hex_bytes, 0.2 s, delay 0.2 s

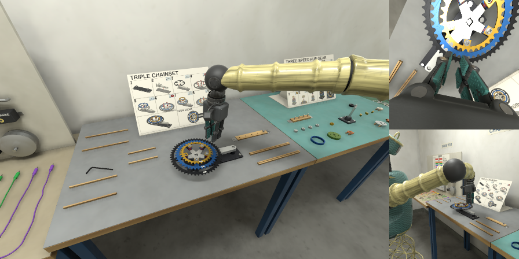R 76 424 546, 0 100 1, -71 0 70, 20. Base. Camera 1384, 0 59 81, 100 0 0

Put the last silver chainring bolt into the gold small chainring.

6DE7128218097FF3C1D1F800800800
